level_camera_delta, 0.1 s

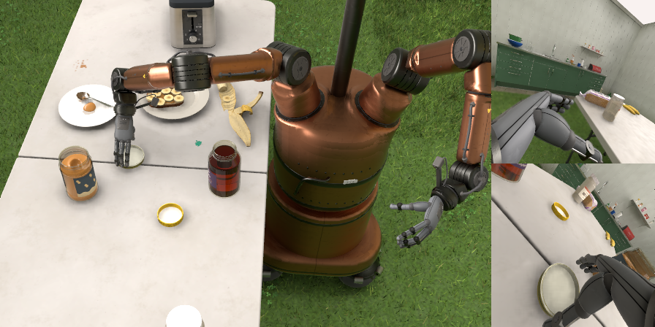R -308 1371 1249, -1 100 -5, -7 -5 -100, 81, tips 13 -17 100, 18 98 99, 3 99 99, -10 99 97. L 394 1163 850, -94 35 -2, 0 5 100, 81, tips 13 10 103, 18 -89 104, 3 -89 105, -11 -90 102. Camera 1399, 2 75 66, 100 -3 0

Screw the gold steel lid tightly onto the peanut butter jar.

R501510500500499500500t501518505i500490503m500494501r500500500 L500500500
